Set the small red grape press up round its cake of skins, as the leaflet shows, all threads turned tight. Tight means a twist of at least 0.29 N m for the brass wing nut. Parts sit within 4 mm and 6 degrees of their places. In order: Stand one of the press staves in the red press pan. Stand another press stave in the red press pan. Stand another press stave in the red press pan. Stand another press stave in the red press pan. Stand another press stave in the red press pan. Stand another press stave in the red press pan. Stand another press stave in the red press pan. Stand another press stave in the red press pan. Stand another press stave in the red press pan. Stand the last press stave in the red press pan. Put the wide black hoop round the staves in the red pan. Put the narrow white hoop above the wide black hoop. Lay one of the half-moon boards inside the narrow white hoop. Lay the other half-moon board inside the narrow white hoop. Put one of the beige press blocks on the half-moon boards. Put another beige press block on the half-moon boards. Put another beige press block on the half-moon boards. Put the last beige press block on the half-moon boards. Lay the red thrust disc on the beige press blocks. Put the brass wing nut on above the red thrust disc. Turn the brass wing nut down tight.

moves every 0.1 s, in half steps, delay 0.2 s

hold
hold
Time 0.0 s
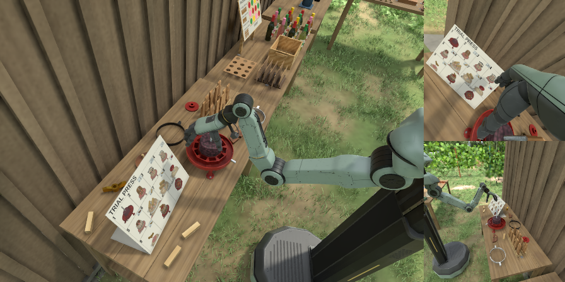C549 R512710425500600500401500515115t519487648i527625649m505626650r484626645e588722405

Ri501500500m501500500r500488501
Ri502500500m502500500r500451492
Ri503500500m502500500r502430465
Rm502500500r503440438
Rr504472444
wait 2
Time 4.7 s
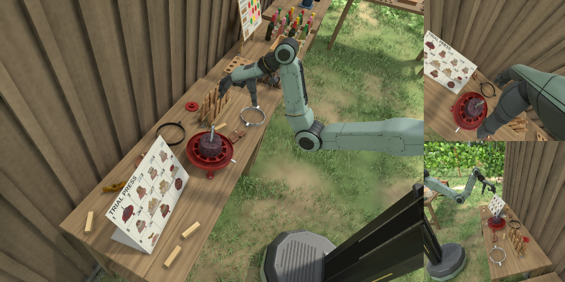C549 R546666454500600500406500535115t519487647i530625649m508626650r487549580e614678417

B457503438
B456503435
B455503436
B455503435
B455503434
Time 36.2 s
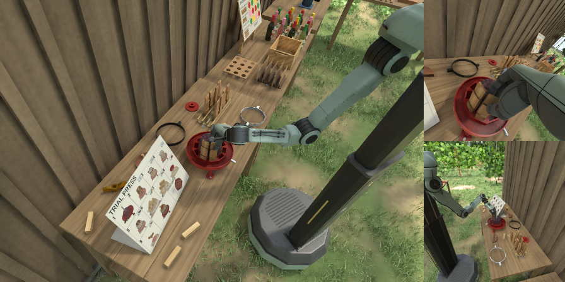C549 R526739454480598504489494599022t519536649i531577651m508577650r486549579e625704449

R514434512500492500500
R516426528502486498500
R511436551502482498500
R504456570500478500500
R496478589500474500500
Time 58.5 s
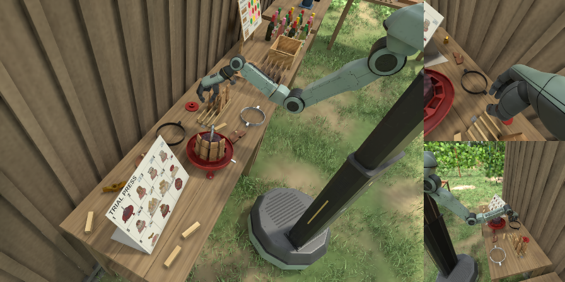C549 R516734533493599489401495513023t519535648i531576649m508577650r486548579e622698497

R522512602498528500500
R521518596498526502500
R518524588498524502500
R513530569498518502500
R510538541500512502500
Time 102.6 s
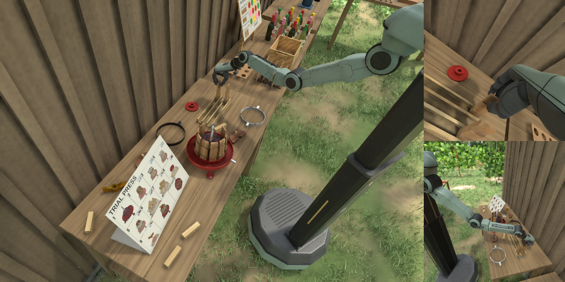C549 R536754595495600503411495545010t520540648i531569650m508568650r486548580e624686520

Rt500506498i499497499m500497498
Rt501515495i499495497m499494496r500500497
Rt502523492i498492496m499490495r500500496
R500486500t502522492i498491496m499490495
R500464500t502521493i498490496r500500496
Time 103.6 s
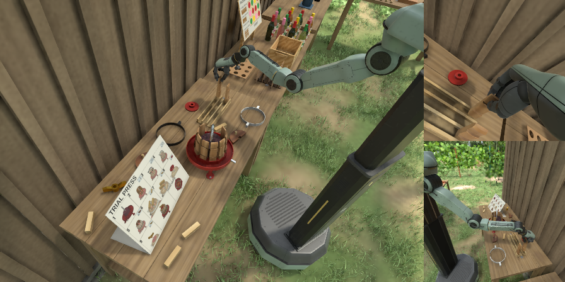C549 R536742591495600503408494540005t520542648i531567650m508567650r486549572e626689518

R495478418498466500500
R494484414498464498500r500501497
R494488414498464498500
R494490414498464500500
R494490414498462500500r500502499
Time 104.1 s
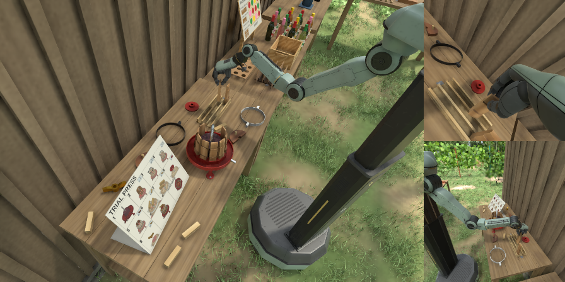C549 R535737571495600502401494512005t520542648i531567650m508567650r486550568e628694512

R494490414498462498500
R494490414498464498500
R494490414498464500500
R494492414498462500500
R494492414498462500500
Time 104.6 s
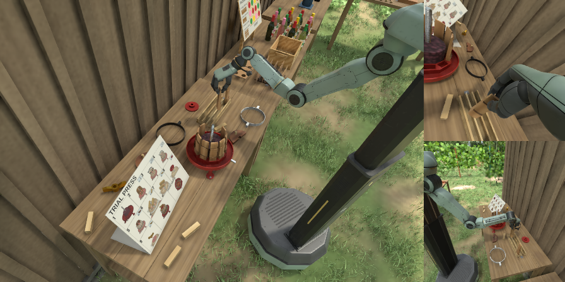C549 R534734547495600500403495478005t520542648i531567650m508567650r486552567e628698505

R494490414498464500500
R494490414498464498500
R494490414498464498500
R494492414498462500500
R494494414498462500500
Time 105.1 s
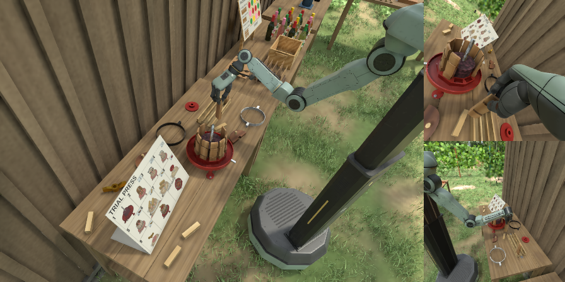C549 R533731523495600498416495445005t520542648i531567650m508567650r486552567e626700499

R494494414498464498500
R494494414500464498500
R493496418500466500500
R494500424498468500500
R496508442498474500500
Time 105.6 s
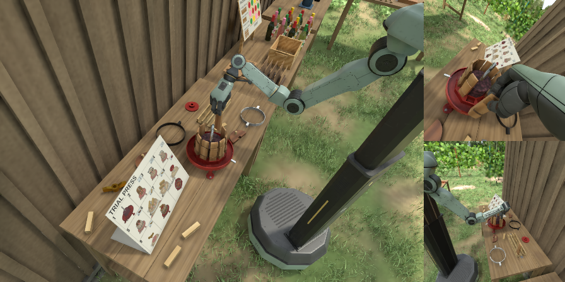C549 R532729499496600497441495420005t520542648i531567650m508567650r486552567e621699492

R497516462498484500500
R499514480498492498500
R501506492
hold
hold
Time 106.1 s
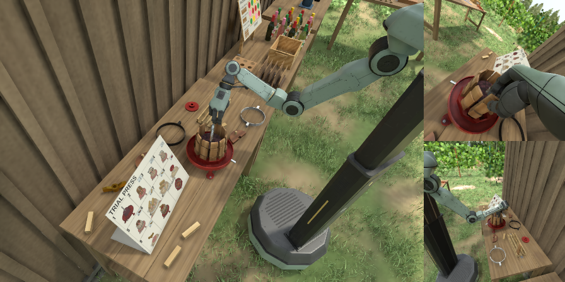C549 R531732487498600495456495411005t520542648i531567650m508567650r486552567e618699488

hold
R500500500500500502500
R500504500502498502500
R500508500502498502500
R500508498
R502510500
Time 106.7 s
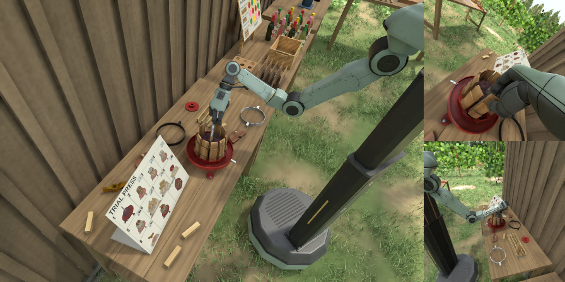C549 R531733487497600496456495410005t520542648i531567650m508567650r486552567e618699488

R500510500
R500510500
R500510500
R500512500
R500510500
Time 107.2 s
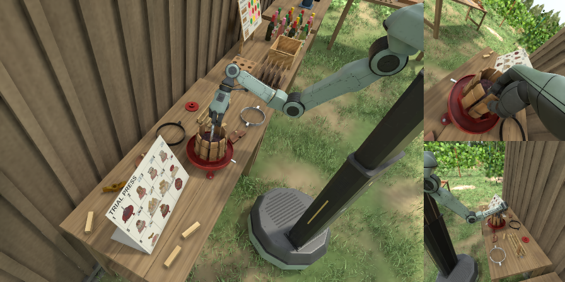C549 R531736486496600496456495410005t520542648i531567650m508567650r486552567e619699487

R500510500
R500510500
R502510500
R502510500
R500512500
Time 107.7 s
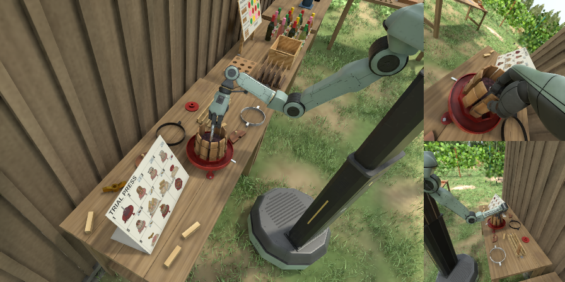C549 R531739486496600496456495410005t520542648i531567650m508567650r486552567e620700487

R500510500
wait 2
Rt501512496i499494498m499494497
Rt500502500i500499500m500499500
Rt500499500i500501500m500501500
hold
Rt500500499i500501500m500501500
Rt500499500i500501500m500501500
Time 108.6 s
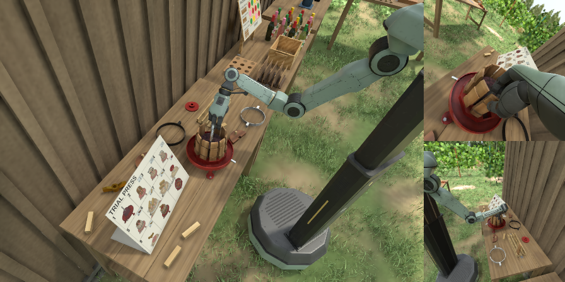C549 R531741486496600496456495410008t520541648i531568650m508567650r486552567e620700487

Rt500496500i500504500m500504500
Rt500493501i500508500m500509500r500498505
Rt500495500i500507500m500507500r500498506
Rt500498500r500499506
Rt500501500r500499507
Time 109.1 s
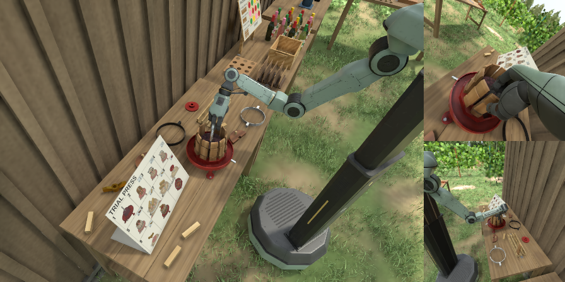C549 R531741486496600496456495410020t519535648i531574650m508574650r486551570e620700487

Rr500499506
R500492500r500498505
R500474500
R501458506
R504454516500506500500
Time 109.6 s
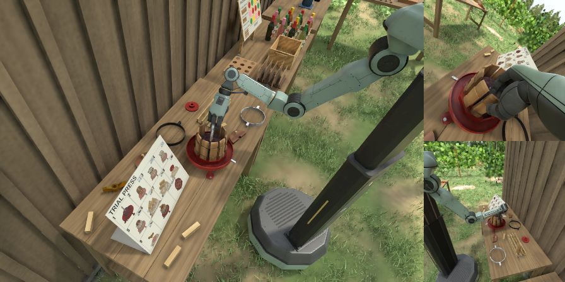C549 R531740486496600496456495410022t519535649i531577650m508576650r487549579e620700487

R506458531502516502500
R511470551502526502500
R515482567500532502500
R516494574501534504500
R517500576503534504500
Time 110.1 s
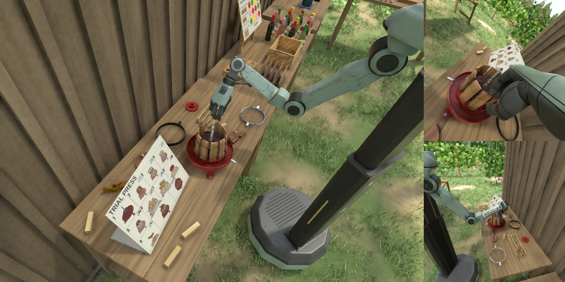C549 R532729495495600498443495418022t519535649i531577650m508576650r486548579e621700489

R517502576504534501500
R517506576504536501500
R517506576504536501500
R517508576504534501500
R517508576505534503500
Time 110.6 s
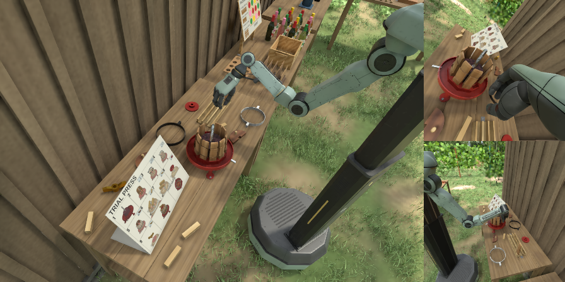C549 R537730517492600502419495442022t519535649i531577650m508576650r486548579e629703494

R517508576505536503500
R517508576504536501500
R515508577504536499500
R515508577504536501500
R515508577506536501500
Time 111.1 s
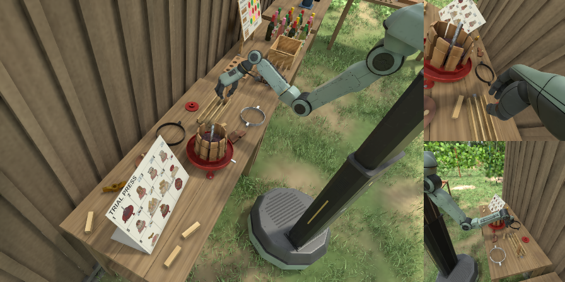C549 R541732539492599508404495472022t519535649i531577650m508576650r486548579e635705497

R517510576506534499500
R517510576504534499500
R515510577504536499500
R515510577506536499500
R515512577506536499500
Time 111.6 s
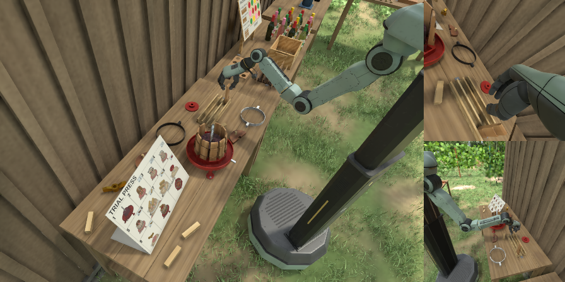C549 R545734561496599513400495506022t519535649i531577650m508576650r486548579e637705500

R512516575506534499500
R512522573506532499500
R510528561504528499500
R507538539504520499500
R503544522504512499500
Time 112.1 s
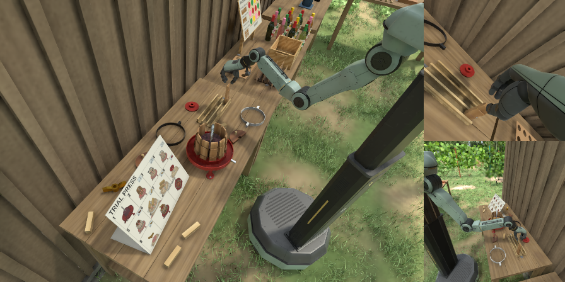C549 R549739583501599517408495538022t519535649i531577650m508576650r486548579e636702505

R501544506
R500542500
R500540498
R498530498
R498514498
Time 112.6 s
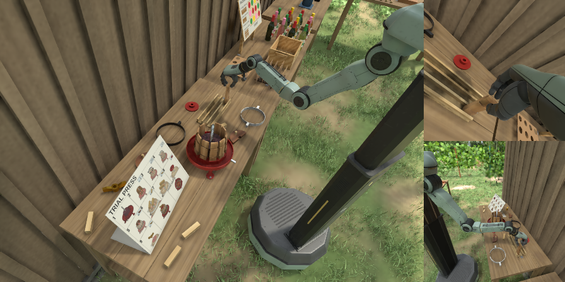C549 R550751587503598518411495545022t519535649i531577650m508576650r486548579e636702505

R500504500
hold
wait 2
Rt500502500i500498500m500497500
Rt500504500i500495500m500495500
Rt500504500m500495500
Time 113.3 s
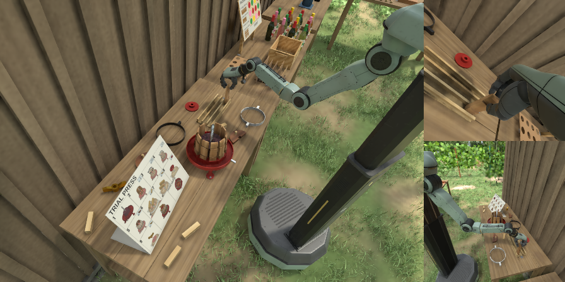C549 R550754587503598518411494545022t519535649i531577650m508576650r486548579e636702505

Rt500504500i500495500m500495500
Rt500504500i500495500m500495500
Rt500504500i500495500m500495500
Rt500504500i500495500m500494500
Rt500503499i500499499m500498499
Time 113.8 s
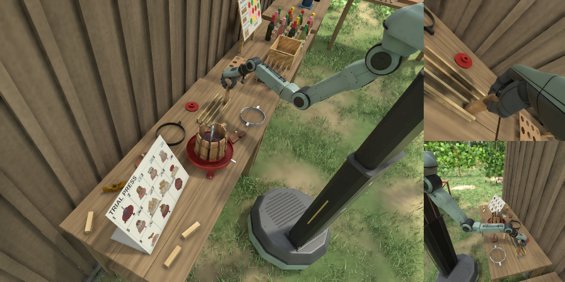C549 R550754587503598518411494545009t520541649i531569650m508569650r486548579e636702505

Rt501512496i499495498m499495497r500501498
Rt502520493i498492497m499492495r500500496
R500492500t502523491i498490496m499490494
R500472500i498489496m499489495r500500497
R499456496500498500500t502522492r500500497
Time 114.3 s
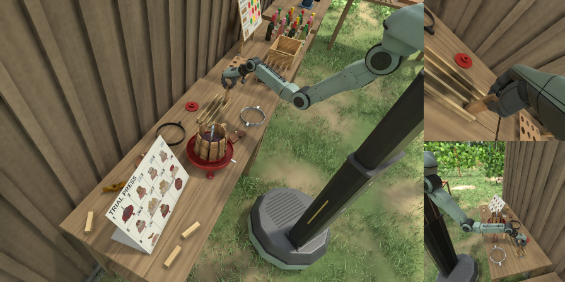C549 R550754587503598518411494545006t520543648i531568650m508567650r486548577e636702505

R499450492500496500500r500500497
R496454482500488500500r500501497
R489462467498478500500r500501497
R485470452498470498500
R482478446500466498500r500501497
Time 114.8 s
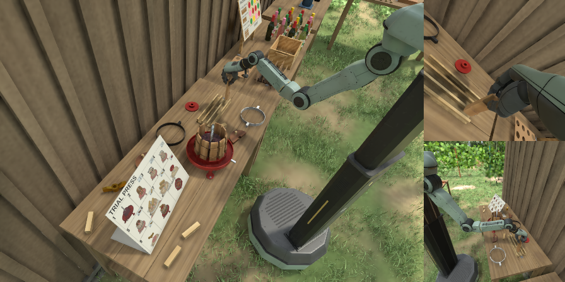C549 R549741583501598518407494536005t520543648i531567650m508567650r486549572e636702505

R482484444500464500500
R484486444498462500500
R484488444498462500500r500502498
R482490444498464500500
R482492444498464500500
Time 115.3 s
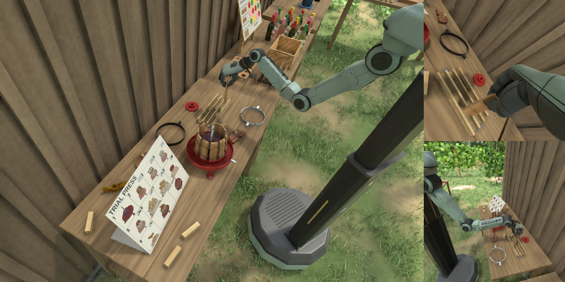C549 R544737569496598518400495505005t520543648i531567650m508567650r486550569e636703503

R482490444500462500500
R482490446500462500500
R482490446498464500500
R482492444498464500500
R482492444498464500500
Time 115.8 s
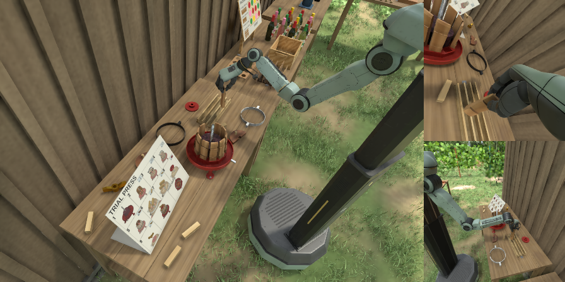C549 R540734553489598516405495470005t520543648i531567650m508567650r486552567e634703502

R482494446498464498500
R482494444500464498500
R481492446500464500500
R482492446498464500500
R482492446498464500500
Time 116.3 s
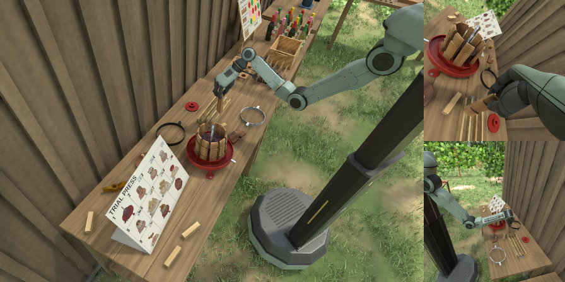C549 R534732535485598511423495436005t520543648i531567650m508567650r486552567e628700501

R482494444500462500500
R482494444500462500500
R482492444498464500500
R482494446498464498500
R482494446500464498500
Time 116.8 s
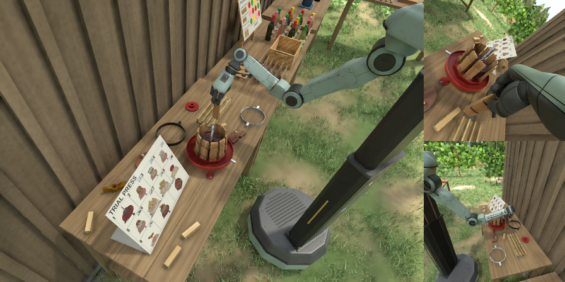C549 R529730521481598505448495415005t520543648i531567650m508567650r486552567e622696501

R482494444500464500500
R482496444500464500500
R482496444498464500500
R481496446498464500500
R482500446500464500500
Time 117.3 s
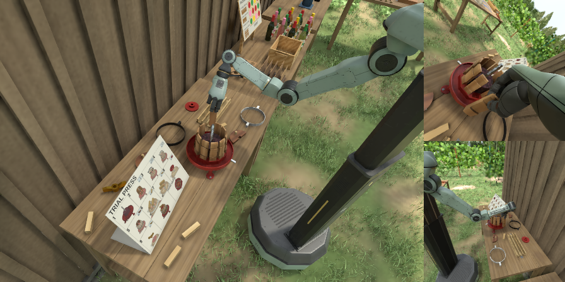C549 R524729503481598498484495401005t520543648i531567650m508567650r486552567e610689497

R485502448500466500500
R488506453500472500500
R493514465500480500500
R497516480500486500500
R499508492
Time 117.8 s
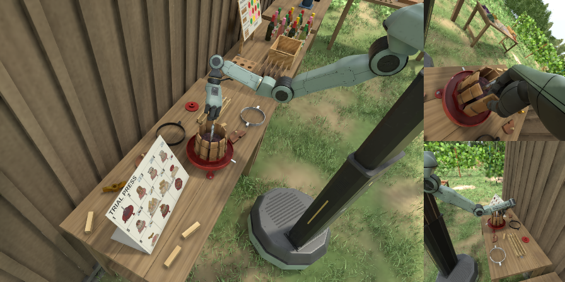C549 R521730490483598493512495401005t520543648i531567650m508567650r486552567e602683494

hold
Ri497488495
hold
hold
R500500500498500498500
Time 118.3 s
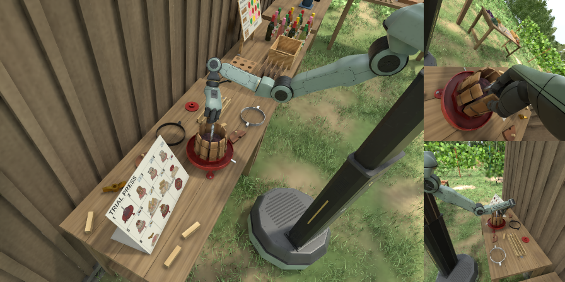C549 R520732488483598492516495401005t520543648i531567650m508567650r486552567e601682493

R500504500498498498500
R500506500498496498500
R500508500
R500510500
R500510500
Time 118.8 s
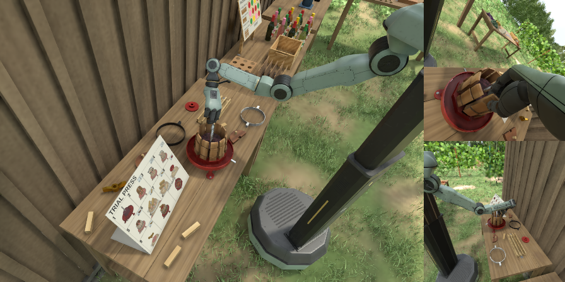C549 R520733488484598490518493402005t519543648i530567650m508567650r486552567e599680493

R500510500
R500510500
R500510500
R500510500
R500510500
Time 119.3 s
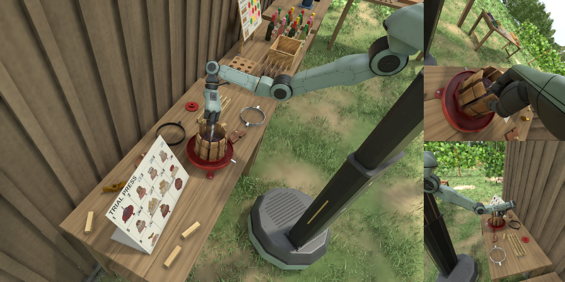C549 R520736488484598490518493402005t519543648i530567650m508567650r486552567e599680493

R502510500
R502510500
R500510500
R500510500
R500510500
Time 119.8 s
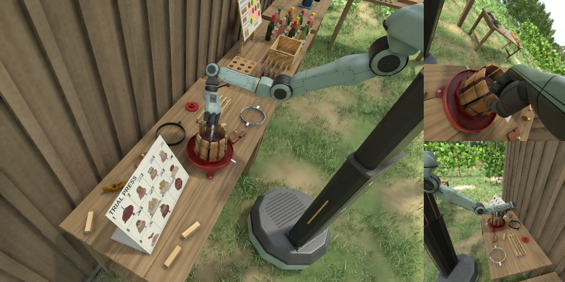C549 R520739488484598490518493402005t519543648i530567650m508567650r486552567e599680493

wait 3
R500502500t501511497i499494498m500494497
Rt500499500i500499500m500499500
Ri500501500m500501500
hold
Rt500500499i500501500m500501500
Ri500501500m500501500
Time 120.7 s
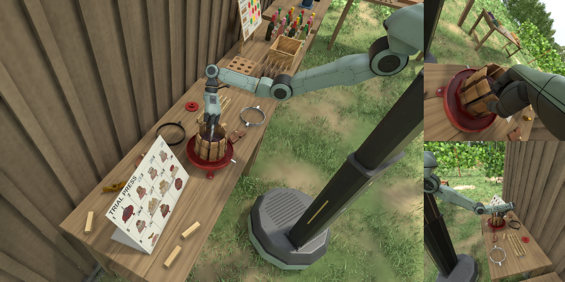C549 R520741488484598490518493402008t519540649i531568650m508568650r486552567e599680493

Rt500496500i500506500m500506500r500500501
Rt500493501i500508500m500509500r500498505
Rt500494501m500507500r500499506
Rt500498500i500503500r500499506
Rt500501500r500499506
